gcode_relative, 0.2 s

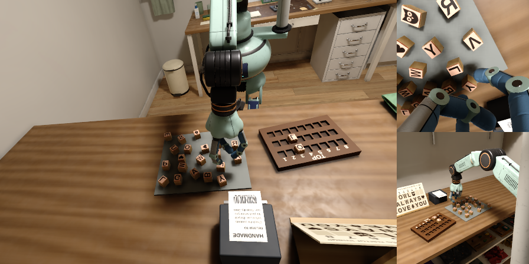R 667 105 900, 12 -4 -99, 72 69 5, 38, tips 0 28 102, 21 12 147, -25 14 146. Camera 1024 230 1356, -65 -35 -68, -32 93 -17

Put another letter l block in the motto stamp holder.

G91 G1 X22.4 Y-45.3 Z1.3 A2.5 B-2.7 C-16.9 S38.2
